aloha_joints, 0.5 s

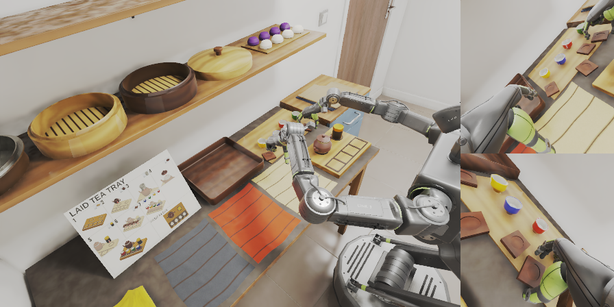R joints 75 34 -59 68 62 -67 12, 668 -226 32, 1 1 -100, 96 27 1, 72, tips 15 3 125, 24 90 125, 7 90 125, -10 40 66, -21 39 59. L joints 102 41 -86 87 82 -70 28, 589 169 145, 0 0 -100, -94 34 0, 96, tips 15 12 123, 24 -106 124, 7 -106 126, -10 -40 66, -22 -39 59. Torso joints 243. Base. Camera 95 903 939, 56 -51 -66, -73 -67 -11
[1.784, 0.722, -1.501, 1.523, 1.423, -1.216, 0.496, 1.00, 0.015, 0.012, 0.123, 0.024, -0.106, 0.124, 0.007, -0.106, 0.126, -0.010, -0.040, 0.066, -0.022, -0.039, 0.059, 1.305, 0.599, -1.037, 1.180, 1.083, -1.178, 0.214, 0.75, 0.015, 0.003, 0.125, 0.024, 0.090, 0.125, 0.007, 0.090, 0.125, -0.010, 0.040, 0.066, -0.021, 0.039, 0.059, 0.243, 0.000, 0.000, 0.000]

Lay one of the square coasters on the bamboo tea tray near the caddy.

[1.784, 0.722, -1.501, 1.522, 1.423, -1.216, 0.496, 1.00, 0.015, 0.012, 0.123, 0.024, -0.106, 0.125, 0.007, -0.106, 0.126, -0.010, -0.041, 0.065, -0.021, -0.039, 0.059, 1.297, 0.599, -1.038, 1.180, 1.079, -1.171, 0.214, 0.75, 0.015, 0.003, 0.125, 0.024, 0.090, 0.125, 0.007, 0.090, 0.125, -0.010, 0.040, 0.066, -0.021, 0.039, 0.059, 0.243, 0.000, 0.000, 0.000]
